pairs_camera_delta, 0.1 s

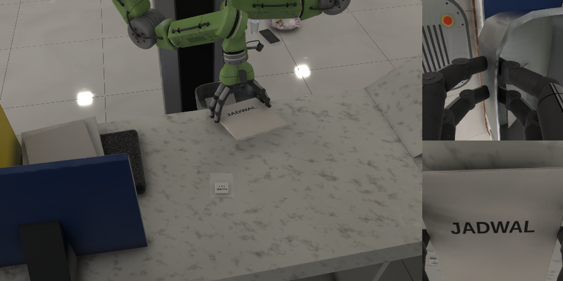R 85 -88 1236, 13 86 49, 93 -28 25, 126, tips 18 -80 142, 18 80 142, -18 80 142, -18 -80 142. L 88 -191 1448, 5 89 45, 11 44 -89, 0, tips 19 3 145, 18 -11 144, -18 -9 145, -18 4 145. Camera 1663, 0 -68 -73

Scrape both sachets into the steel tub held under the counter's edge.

R: position x=-6 y=+38 z=-37 rotation rx=-0.5 ry=+0.9 rz=+1.3 thumb thumb_x=+0 thumb_y=+18 thumb_z=+6 index index_x=+0 index_y=-26 index_z=+8 middle middle_x=+0 middle_y=-25 middle_z=+7 ring ring_x=+0 ring_y=+26 ring_z=+8 | L: position x=-37 y=+4 z=-8 rotation rx=-0.4 ry=-0.2 rz=+0.1 thumb thumb_x=+2 thumb_y=-27 thumb_z=-18 index index_x=-1 index_y=+41 index_z=-30 middle middle_x=-1 middle_y=+43 middle_z=-36 ring ring_x=-1 ring_y=-40 ring_z=-35
